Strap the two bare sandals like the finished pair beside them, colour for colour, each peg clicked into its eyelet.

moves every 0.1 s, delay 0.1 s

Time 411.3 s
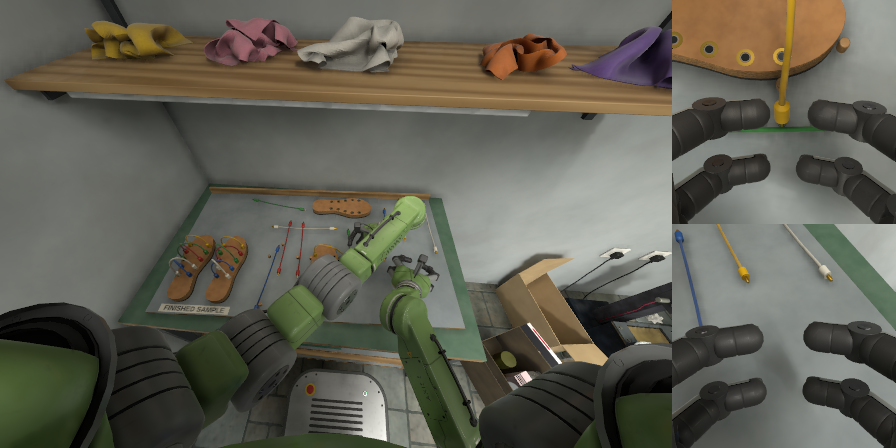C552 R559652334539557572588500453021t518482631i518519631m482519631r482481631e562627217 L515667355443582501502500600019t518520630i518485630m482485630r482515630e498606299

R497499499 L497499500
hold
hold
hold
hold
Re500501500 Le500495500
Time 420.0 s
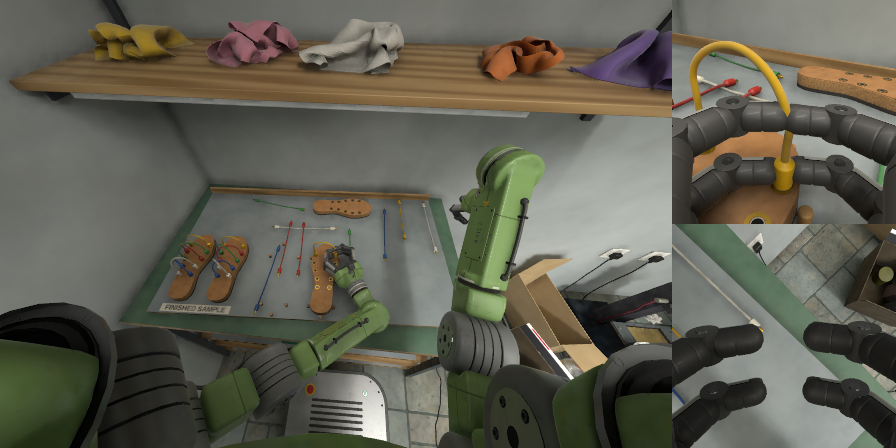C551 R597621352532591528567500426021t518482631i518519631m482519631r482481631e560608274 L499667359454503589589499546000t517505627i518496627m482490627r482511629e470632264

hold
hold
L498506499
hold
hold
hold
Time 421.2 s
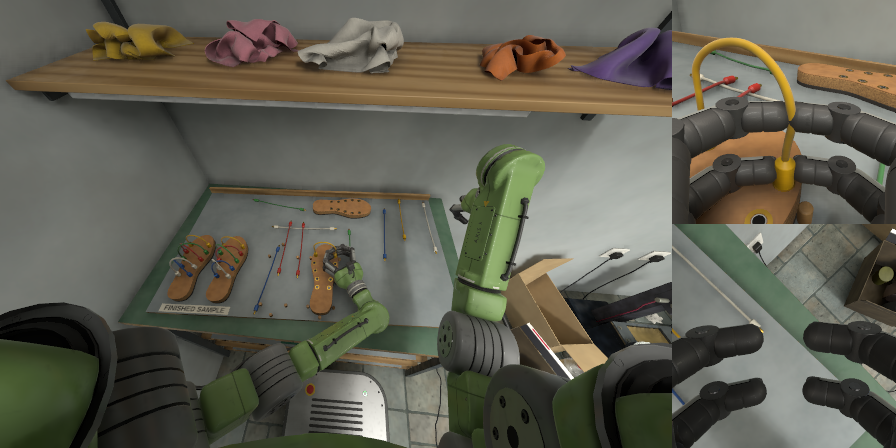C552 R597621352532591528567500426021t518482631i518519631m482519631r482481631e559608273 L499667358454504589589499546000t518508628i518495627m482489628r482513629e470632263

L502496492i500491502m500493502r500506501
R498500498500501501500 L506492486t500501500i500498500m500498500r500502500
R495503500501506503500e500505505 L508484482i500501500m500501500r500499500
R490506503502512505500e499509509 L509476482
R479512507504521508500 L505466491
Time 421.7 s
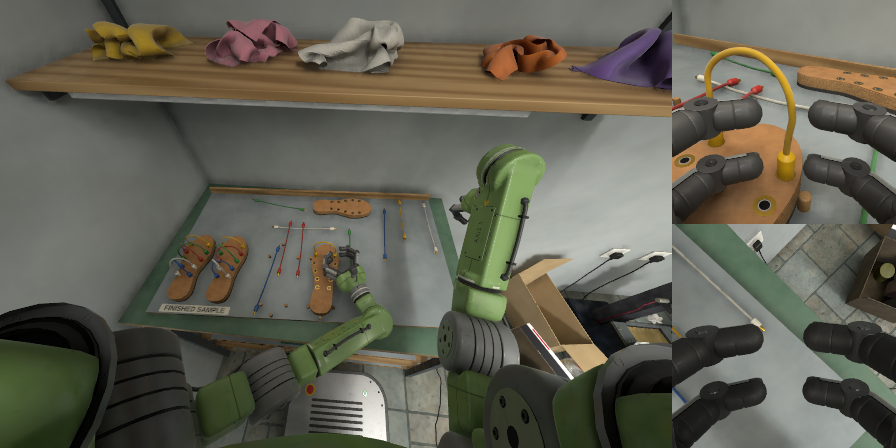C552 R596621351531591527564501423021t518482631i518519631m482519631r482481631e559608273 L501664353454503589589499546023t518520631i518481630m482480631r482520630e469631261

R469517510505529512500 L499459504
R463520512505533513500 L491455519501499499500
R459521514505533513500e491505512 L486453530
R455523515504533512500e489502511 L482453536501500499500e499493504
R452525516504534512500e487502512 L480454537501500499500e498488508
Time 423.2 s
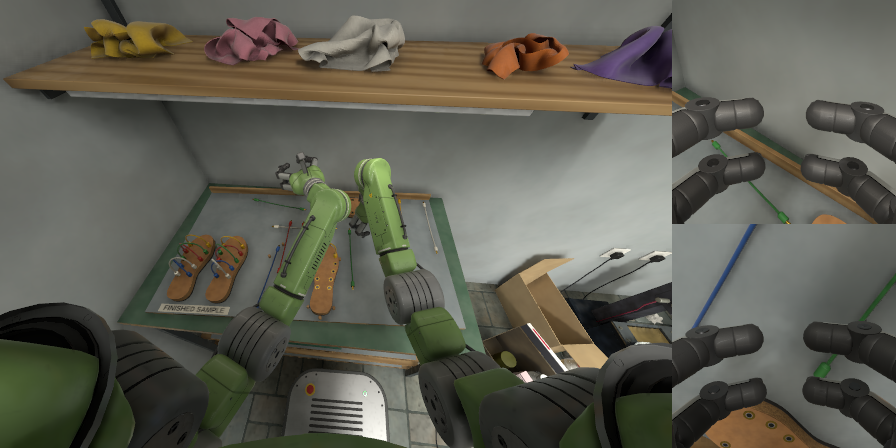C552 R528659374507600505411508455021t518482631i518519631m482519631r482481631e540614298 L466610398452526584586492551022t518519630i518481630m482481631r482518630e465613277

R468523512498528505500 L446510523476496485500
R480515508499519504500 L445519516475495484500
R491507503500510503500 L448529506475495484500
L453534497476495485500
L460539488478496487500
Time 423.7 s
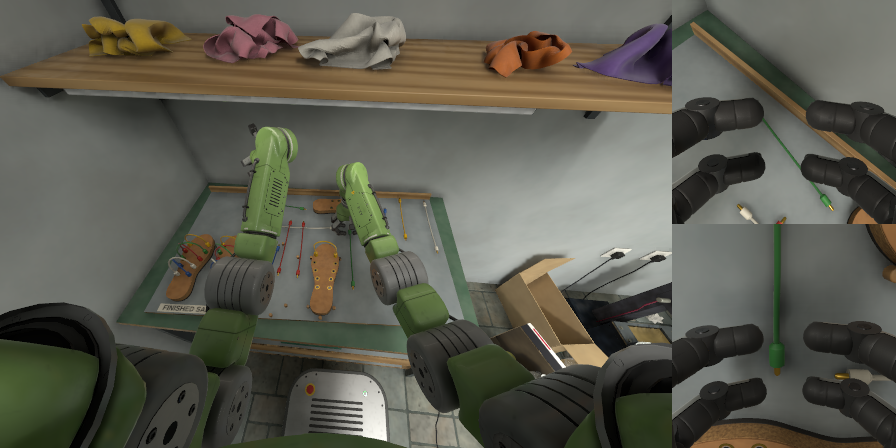C552 R513669379500600499400500496021t518482631i518519631m482519631r482481631e534612305 L439617408460569560579494560022t518519630i518481630m482481631r482518630e458598297

L466540483480496489500
L476534483485496491500
L485523488490497494500
L494511493495499497500
hold
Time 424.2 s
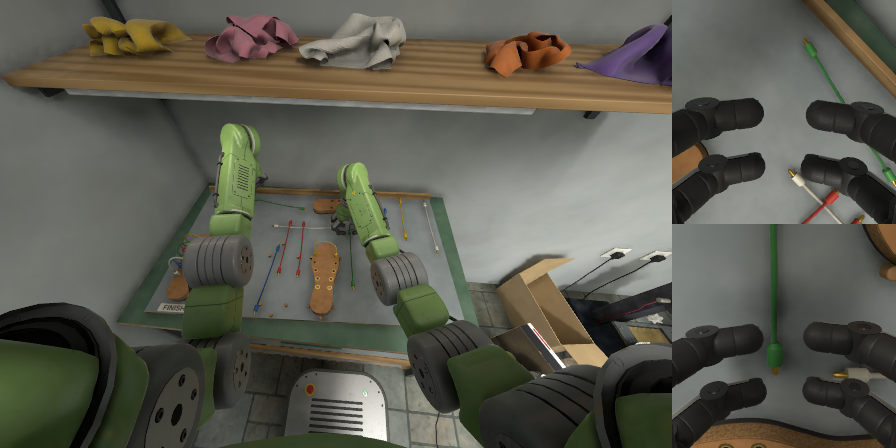C552 R514669379500600500400500496021t518482631i518519631m482519631r482481631e535612305 L424636402471590533575499567022t518519630i518481630m482481631r482518630e449593305

hold
hold
hold
L501499499
R502500499 L502499499
L503499499
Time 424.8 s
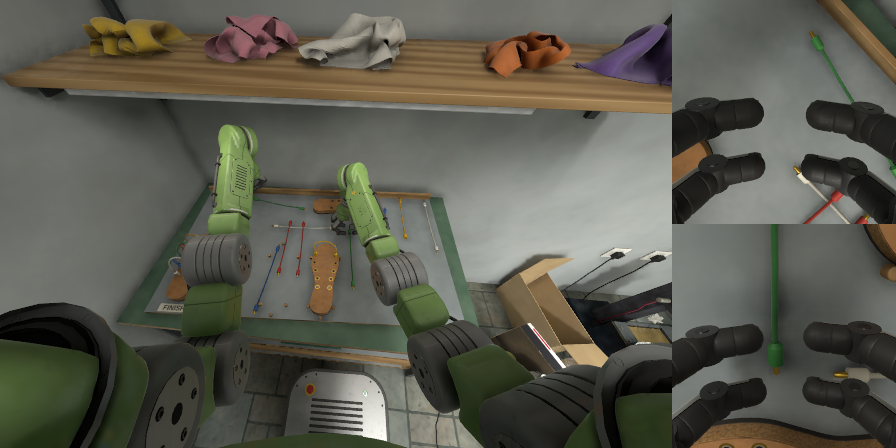C552 R513669380500600500400500496021t518482631i518519631m482519631r482481631e535612305 L423637401472591531574500567022t518519630i518481630m482481631r482518630e448593305

R503499498
hold
R501499499
hold
R501500499e500493500
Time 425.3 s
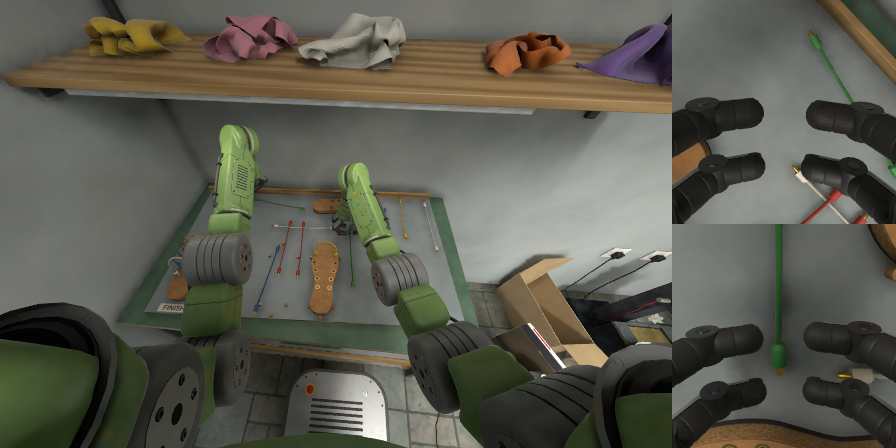C552 R514669379500600500400500496021t518482631i518519631m482519631r482481631e535613305 L424637401472591531574500567022t518519630i518481630m482481631r482518630e448593305

R502503498e500495499
R502508497e501500498
R503516496500501500500e501508497
R503518497
R503518497
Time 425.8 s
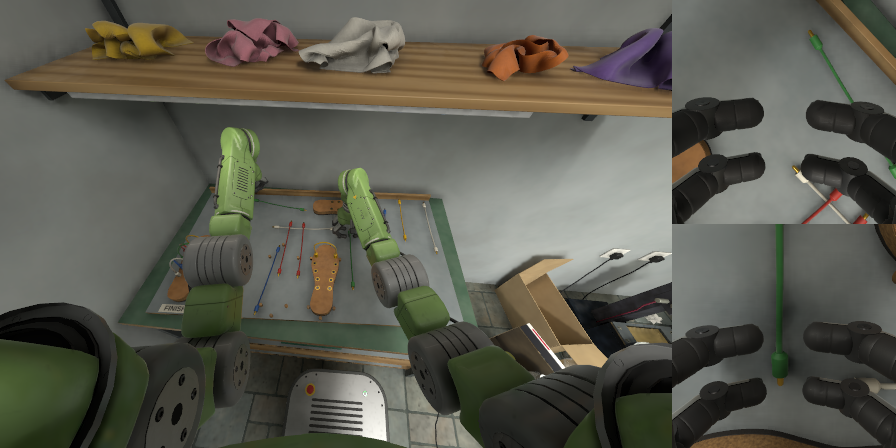C552 R515674379500600500400500497021t518482631i518519631m482519631r482481631e535614304 L424638401472591531574500567022t518519630i518481630m482481631r482518630e448594305

R502513498501501500500
R501508498
R501504498
hold
hold
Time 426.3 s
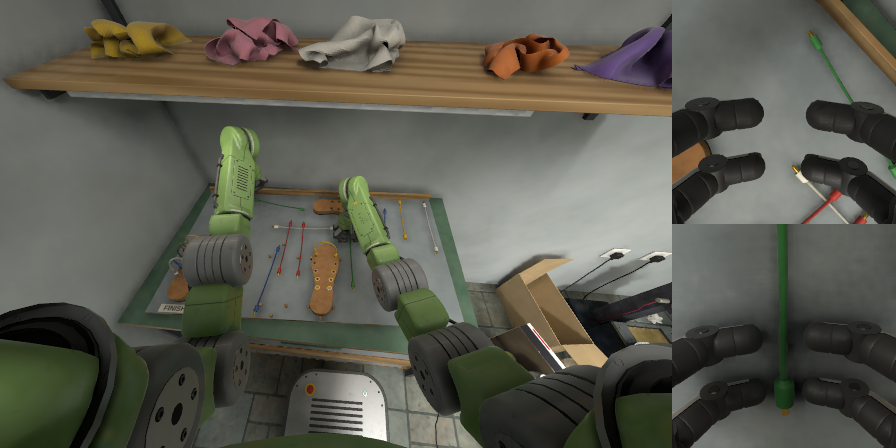C552 R515680379500600500400500498021t518482631i518518631m482519631r482481631e536616303 L424638401472591531574500567022t518519630i518481630m482481631r482518630e448594305

Ri500498500m500498500r500502500 L501499499
Rt500504500i500495500m500495500r500505500
hold
Ri500495500m500495500r500505500
Rt500503500i500495500m500495500r500505500
Rt500503500i500495500m500495500r500505500
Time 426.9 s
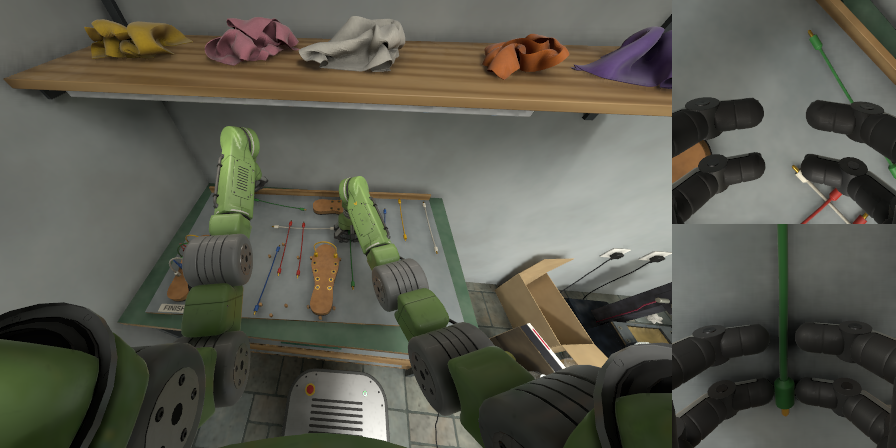C552 R515680379500600500400500498012t518485630i518514630m482514631r482486630e536616304 L424638401472591531574500567022t518519630i518481630m482481631r482518630e448594305

Rt500503500i500495500m500499500r500501500
Rt500504500i500495500
Rt500504500i500495500m500501500r500499500
Rt500504500i500495500
Rt500504500i500495500
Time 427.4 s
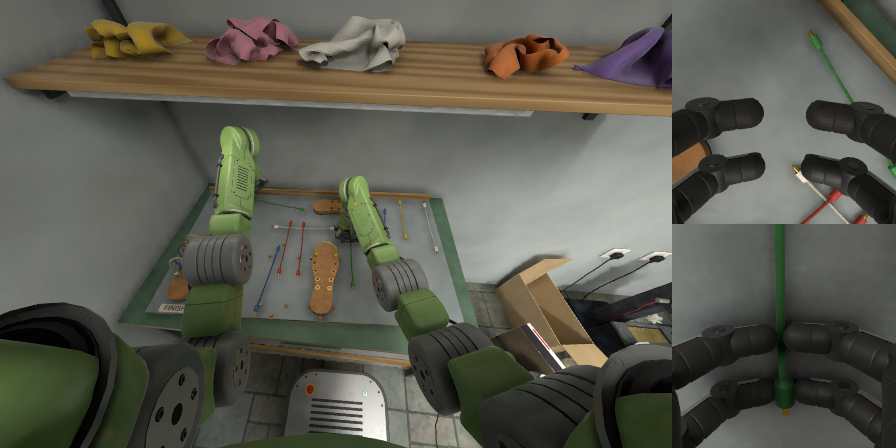C552 R515680379500600501400500498002t518490631i518508631m482513631r482487631e536616304 L424638401472591531574500567022t518519630i518481630m482481631r482518630e448594305

Rt500504500i500495500
Rt500505500i500494500
Rt500508494i500486491m500487493r500513493
Rt500519484i500473476m500472479r500528479
Rt500526474i500464459m500464465r500536465
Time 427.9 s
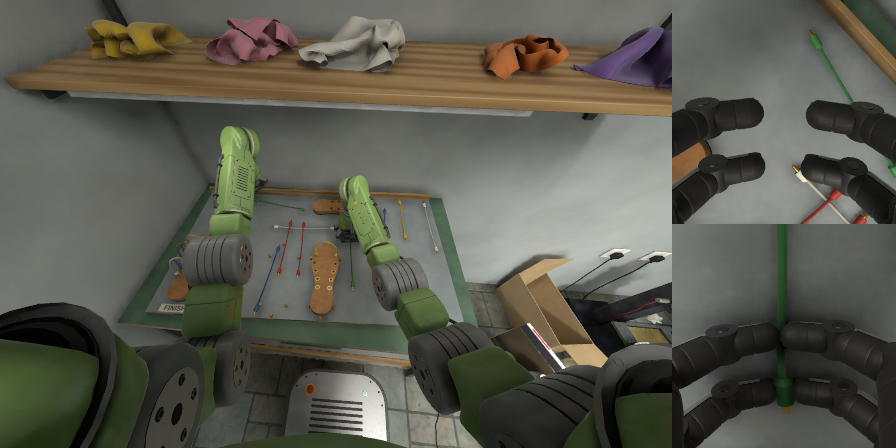C552 R515680379500600500400500498000t518491632i518506632m482511630r482489630e536616304 L424638401472591531574500567022t518519630i518481630m482481631r482518630e448594305

Rt501526475
Rt501525477i500465462m500466467r500535467
Rt500525477i500463462m500465467r500536467
Rm500464467
Rt502524478i500464464
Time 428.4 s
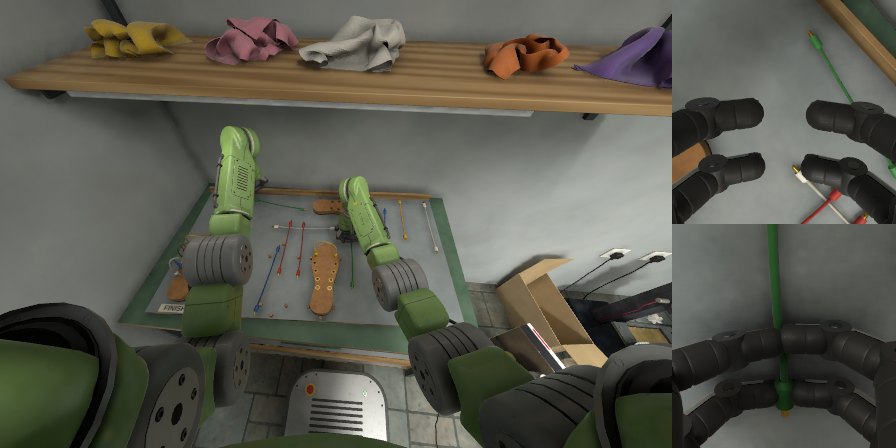C552 R515681379500600500400500498000t517495629i518504629m482510629r482490629e536616304 L424638401472591531574500567022t518519630i518481630m482481631r482518630e448594305

Ri500464463r500536466
Rt501526476i500463460m500464465r500537465
Rt502527475i500462459m500463465
R500497499r500538464
R501492499
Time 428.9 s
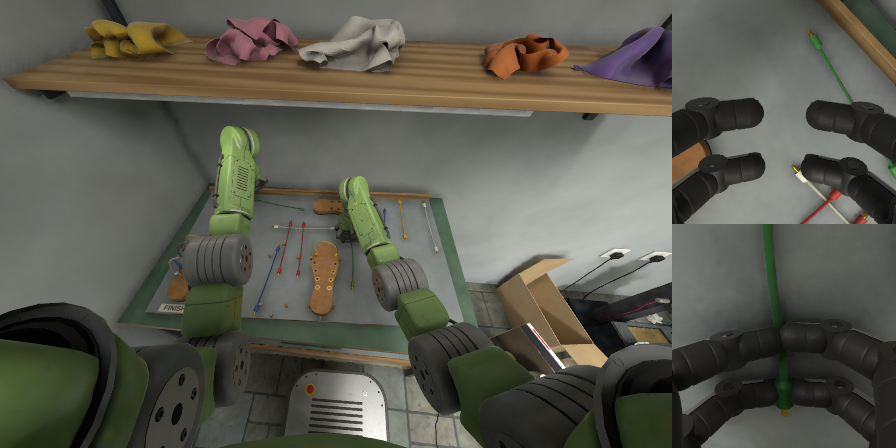C552 R515680379500600500400500498000t517494630i518505631m482510630r482490630e536616304 L424638401472591531574500567022t518519630i518481630m482481631r482518630e448594305

R503482499502497497500i500461458m500462464
R505472498505493494500m500462463
R508466497510488488500i500461457r500538463
R510465495514482482500t503527474r500538462
R509464492517478477500
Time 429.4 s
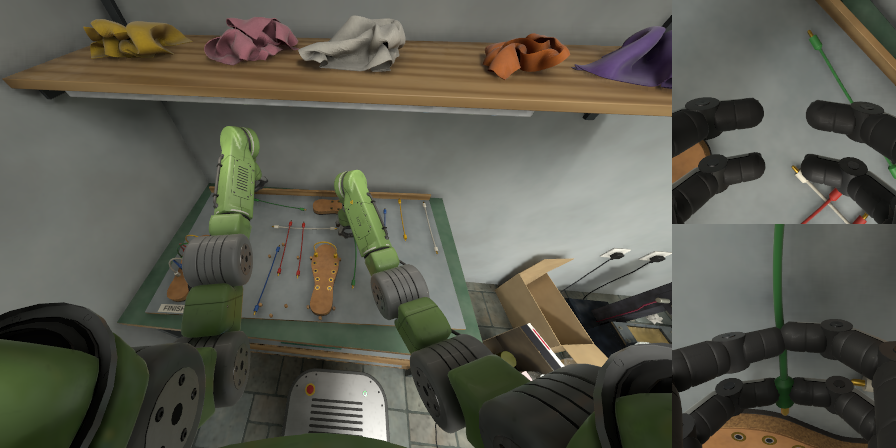C552 R518669378511599511402513486000t516494630i518505632m482510630r482490630e535616299 L424638401472591531574500567022t518519630i518481630m482481631r482518630e448594305

R506464489519477476500
R502464485519477476500
R498466483518478476500
R493466479519479476500
R489465475520479476500
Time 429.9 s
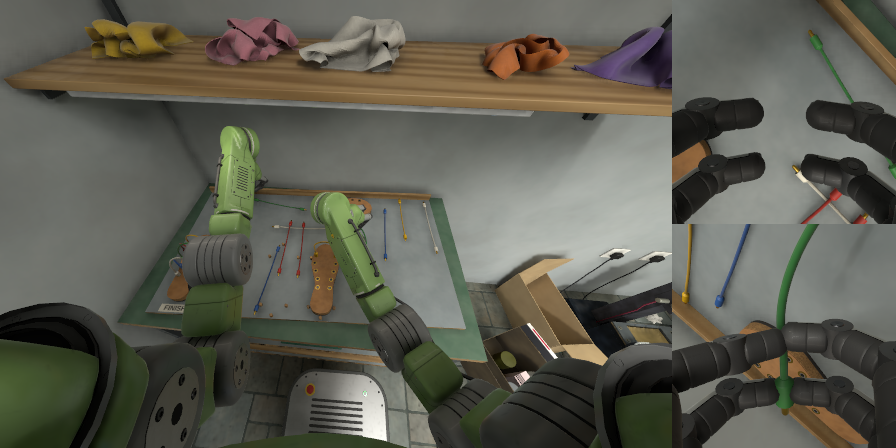C552 R520650373536578551427558462000t516495629i518506631m482510630r482490630e533624279 L424638401472591531574500567022t518519630i518481630m482481631r482518630e449594305

R484465471521479476500
R481466468521480476500t503526476
R477469464521481476500
R475471463521483477500
R474477464520484477500
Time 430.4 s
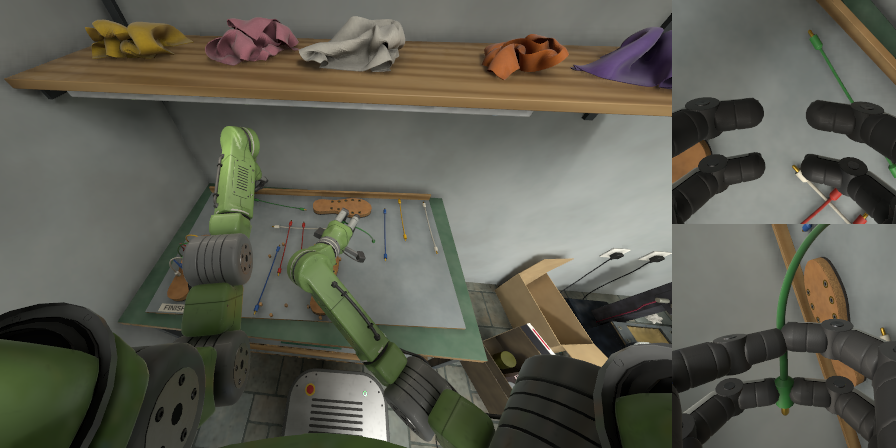C552 R510632358536537586472592472000t516495629i518506631m482510630r482490630e540633257 L424638401472591531574500567022t518519630i518481630m482481631r482518630e448594306

R474484466517486477500
R476499475509488474500
R479515487501490469500
R481529497495492465500
R483536501491494463500
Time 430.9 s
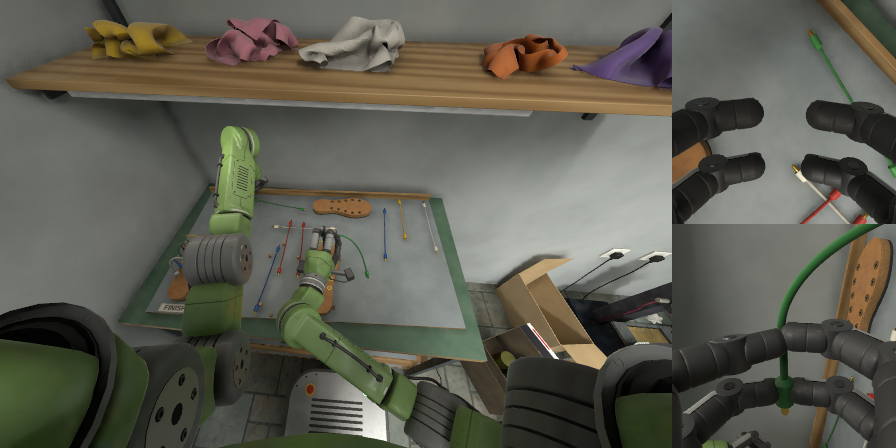C552 R498630347525509596522596486000t516495629i518506631m482510630r482490630e548636247 L424638402472591531574500567022t518519630i518481630m482481631r482518630e448594306

R484538503489495463500
R484536504489495464500
R484536504490495465500
R485536504490495466500
R487532503492496469500
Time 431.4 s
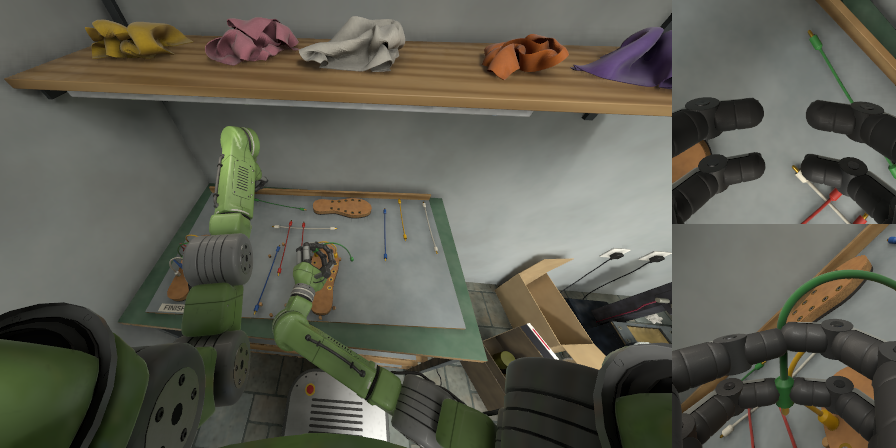C552 R489649349523510597577559476000t516495629i518506631m482510630r482490630e542637250 L424638401472591531574500567022t518519630i518481630m482481631r482518630e449594306

R489527503495498473500
R492520502497499474500
R494514501497499473500
R496509500498499476500i500461458
R498505499499500483500
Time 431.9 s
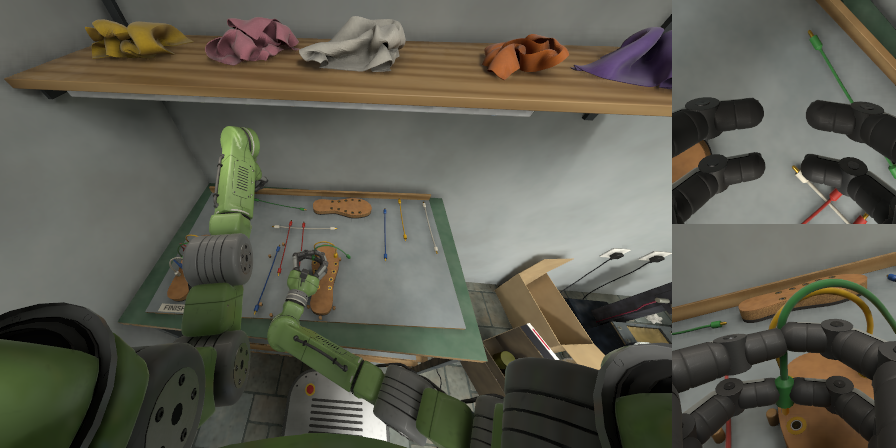C552 R484661351525506597596512475000t516495629i518505631m482510630r482490630e535637254 L424638401472591531574500567022t518519630i518481630m482481631r482518630e449594306

R500503499499500490500
hold
hold
R502500499501500501500
R502502499
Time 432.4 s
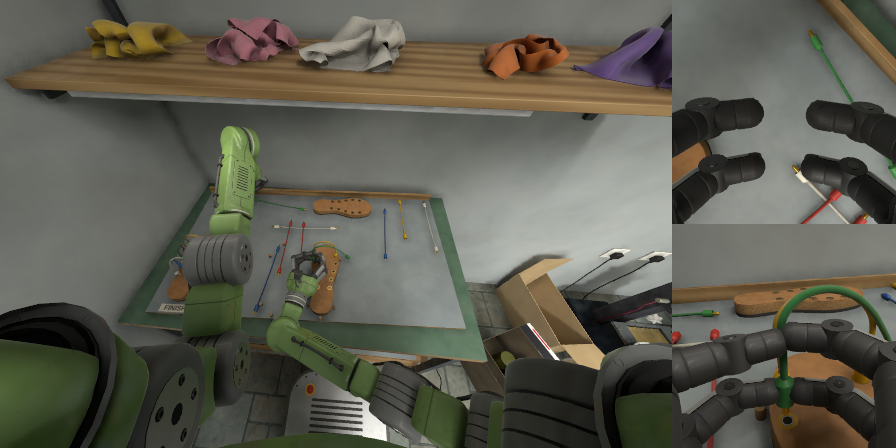C552 R484662351525504597597499475000t516495629i518506631m482510630r482490630e533636255 L424638401472591531574500567022t518519630i518481630m482481631r482518630e449594306

R502505499
R502506499500500501500
R502508499
R501509499
R501510499
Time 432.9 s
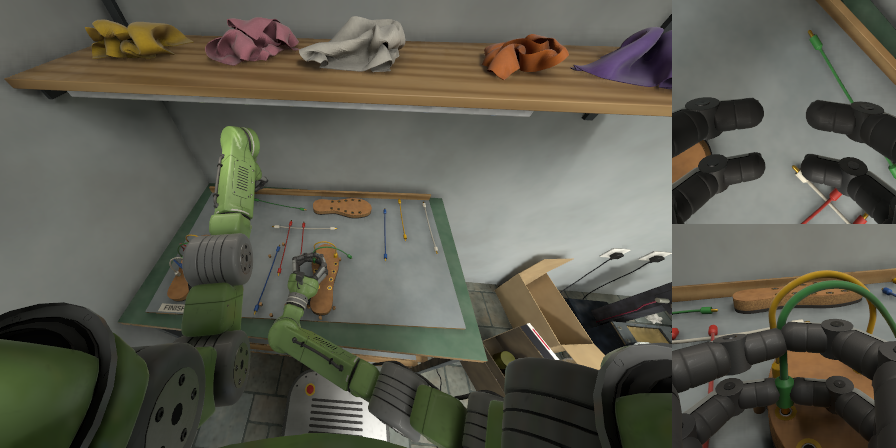C552 R484665351525503597597501475000t516495629i518506631m482510630r482490630e532637255 L424638401472591531574500567022t518519630i518481630m482481631r482518630e449594306

R501510499500501500500
R502511499
hold
R502507500
R502507499
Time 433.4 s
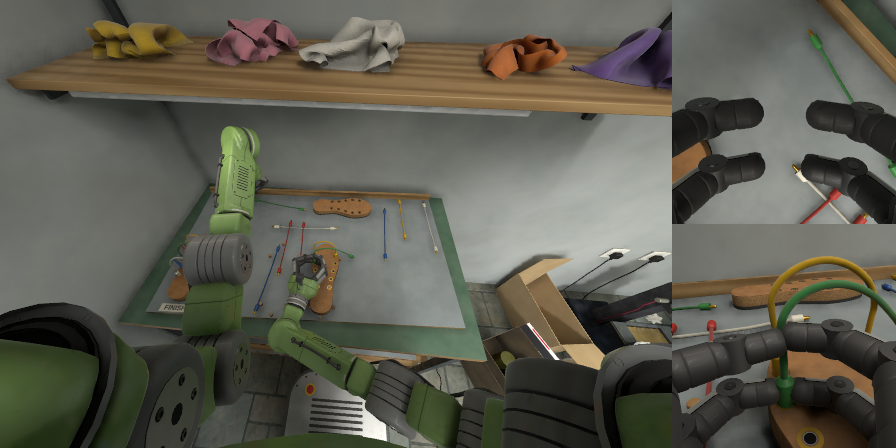C552 R484667351526503597597501474000t516495629i518506631m482510630r482490630e531637257 L424638402472591531574500567022t518519630i518481630m482481631r482518630e448594307

hold
hold
hold
hold
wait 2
R503505499r500538463 L492499497
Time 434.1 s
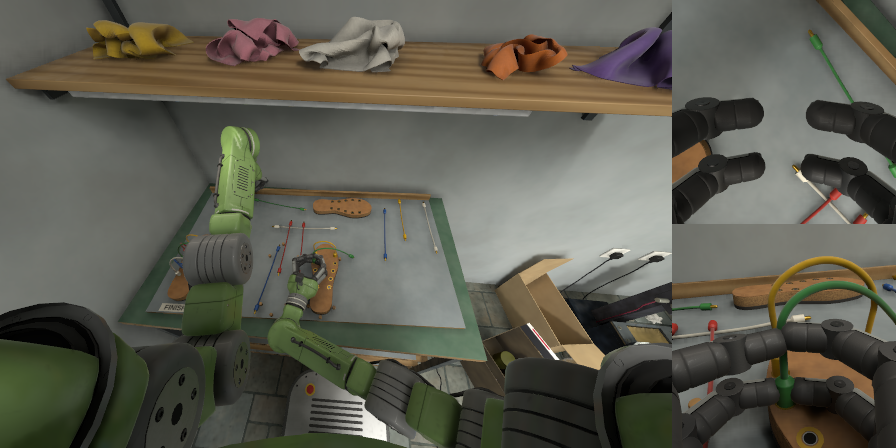C552 R483667352526503597597501474000t516495629i518506631m482510630r482490630e530637257 L424638402472591531574500567022t518519630i518481630m482481631r482518630e448594307

R503503499i500461459m500462463 L481499493
R503501499t503526477i500461460m500462464r500537464 L468500489
R502499499t503525477i500462460 L458500486
R502499498500500500500m500463465r500537465e500499500 L449499483e479508492
R502498497t503526476i500461458m500462463r500538463e501496499 L444498480
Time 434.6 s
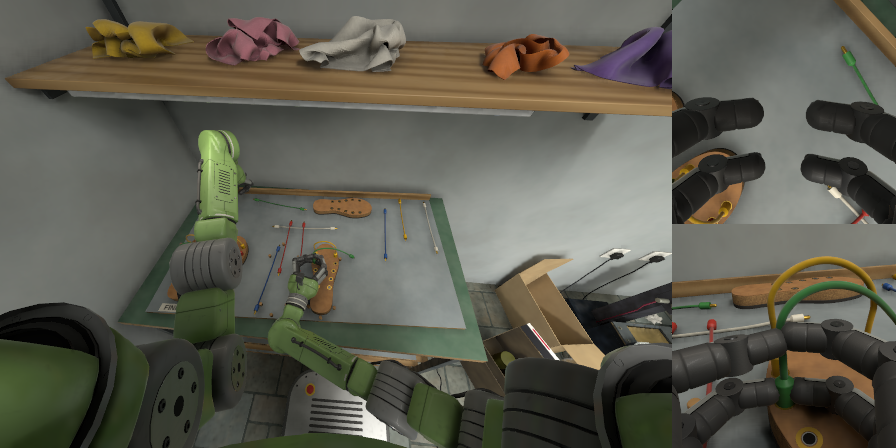C552 R484666351526504597597501474000t516495629i518505632m482510631r482490630e531637256 L409638397472591531575500567022t518519630i518481630m482481631r482518630e444595303

R500496492t503526475i500461457m500462462r500538462e501497498 L442498479500500501500
R498493486e502498496 L442498480
R496486480e504500493 L446500481
R495479476498500500500t503526476i500462459m500463462r500538461 L452498483
R492471475492499501500t503525478i500463462m500465462r500538461 L463497485
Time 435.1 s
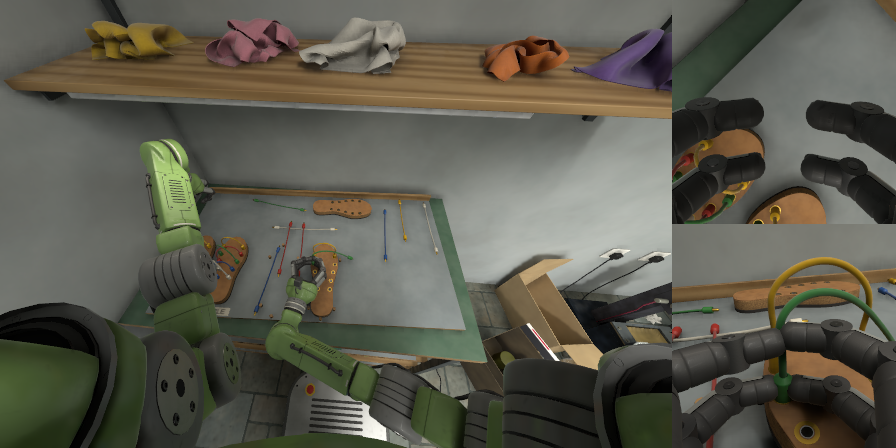C552 R483663346526503597597502474000t516494629i518505632m482508633r482488634e533637253 L380639387472591531575500567022t518519630i518481630m482481631r482518630e432596298

R494470478485500503500t503524480i500464466m500467465r500537464 L475497487
R493474485475500505500t503522482i500466469m500469468r500536465 L489496491501500501500
R492481493467499507500t503522482m500470470r500536466
R490487500460497509500t502523480i500467469m500469472r500536468
R486490505458496510500t501521485i500471476m500473478r500532475 L501499500
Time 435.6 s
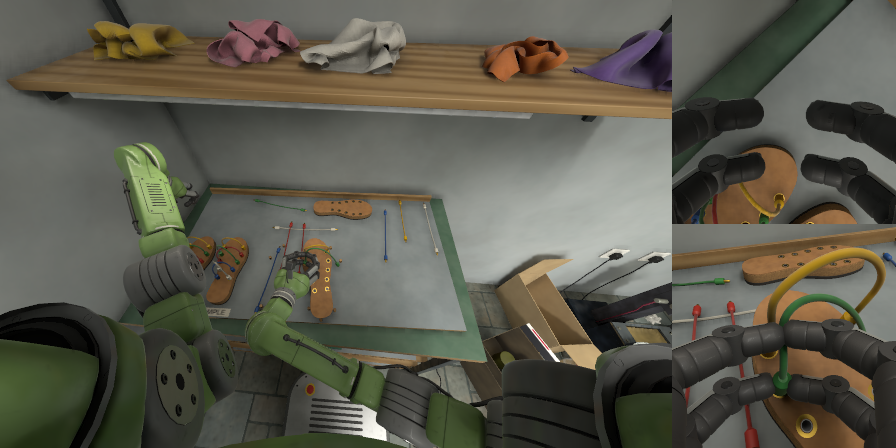C552 R478652342523540589597501475000t518494633i518506634m482509634r482487636e535631253 L371638384472591532575500566022t518519630i518481630m482481631r482518630e427596298

R484494508458495511500t500517488i500476481m500478483r500526481
R483499509459495512500t500513491i500481487m500483489r500520488
R483504509460495512500t500511493i500484490m500486491r500517490
R483507508461495512500t500510493i500486491m500488492r500514491
R482513507462494512500t500509494i500488492m500489493r500513493
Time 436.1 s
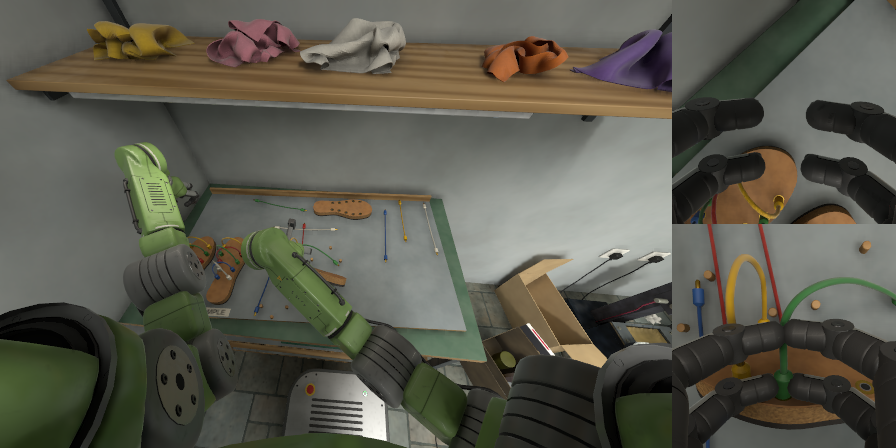C552 R469654344504592540598504481000t518494634i518507635m482510635r482489635e525618267 L371639384472590532575500567022t518519630i518481630m482481631r482518630e427596298

R479519508465493512500t500508494i500489492m500490493r500511493
R476527509477492508500t500508495i500490493m500491494r500510494
R475536508488492503500t500507495i500490494m500491495r500509495
R480537504497494500500
R488539499501496497500t501506496i500490495m500488496r500505500
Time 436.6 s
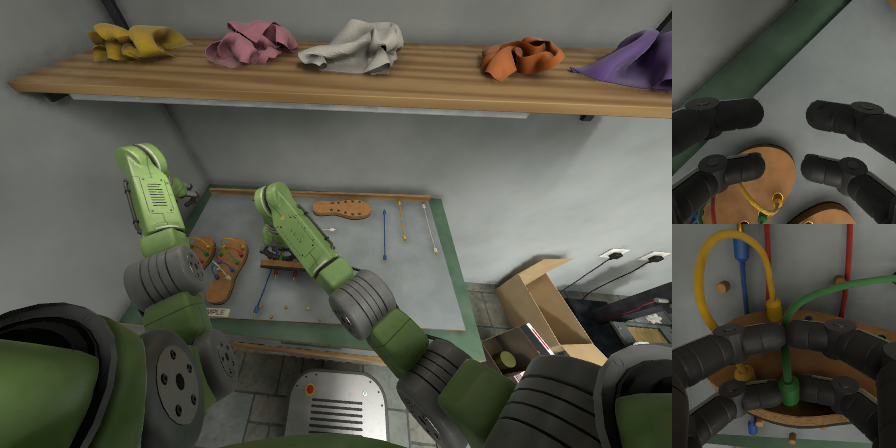C552 R455661350487599499599513491000t518494633i518508634m482514633r482492628e513606291 L370638385471590532575500566022t518519630i518481630m482481631r482518630e425596299

R495538495502498497500r500504503
Ri500490496m500489497
Rt500505498
Rm500491498
hold
